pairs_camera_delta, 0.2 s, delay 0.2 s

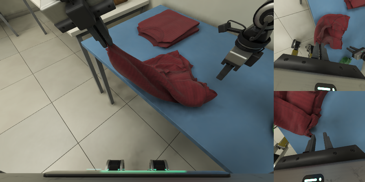R 313 -63 449, 3 54 84, 72 -59 36, 26. L -76 -123 302, 25 33 91, 93 -33 -14, 4. Base. Head 0 56. Camera 1263, 0 -56 -83

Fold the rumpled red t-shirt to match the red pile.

R: position x=-22 y=-48 z=+55 rotation rx=+3.6 ry=+3.1 rz=-2.1 grip=-10 | L: position x=+0 y=+0 z=+0 rotation rx=+0.0 ry=+0.1 rz=+0.1 grip=-4 | base forward=+0 left=+0 turn_left=+0.0
